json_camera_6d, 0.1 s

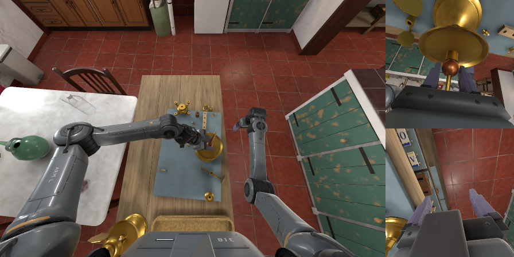R 331 3 854, 0 36 93, 100 0 0, 94. L 95 82 688, 65 28 71, -1 -93 37, 44. Base. Head 0 69. Camera 853, 0 -36 -93
{"right": {"position": [0.331, 0.003, 0.854], "rotation": [-0.001, -0.932, 0.363, 1.000, -0.001, 0.000], "gripper": 0.094}, "left": {"position": [0.095, 0.082, 0.688], "rotation": [-0.763, 0.241, 0.599, -0.005, -0.930, 0.367], "gripper": 0.044}, "base": [0.000, 0.000, 0.000], "head": [-0.001, 1.199]}

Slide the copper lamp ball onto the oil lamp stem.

{"right": {"position": [0.331, 0.003, 0.854], "rotation": [-0.001, -0.932, 0.363, 1.000, -0.001, 0.000], "gripper": 0.094}, "left": {"position": [0.095, 0.082, 0.688], "rotation": [-0.764, 0.241, 0.599, -0.005, -0.930, 0.368], "gripper": 0.052}, "base": [0.000, 0.000, 0.000], "head": [0.001, 1.198]}
